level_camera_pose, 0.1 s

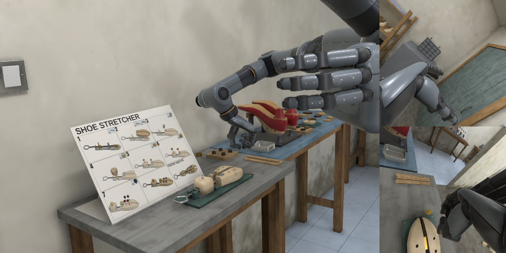R 162 360 1193, -10 99 1, 99 10 11, 0, tips 18 34 106, 25 55 107, 6 45 66, -13 42 58. L 144 36 475, -89 5 45, 45 -1 89, 96, tips 17 13 122, 29 -106 123, 6 -107 125, -18 -107 121. Base. Camera 465, -1 22 98, 100 6 0
R541590548490599501599510511000t500500500i500500500m500500500r500500500 L536509369411505545545499589096t500500500i500500500m500500500r500500500 B500500500

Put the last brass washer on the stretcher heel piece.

R543590551489599502599511504001t500502502i500498502m500499509r500498508 B500500503
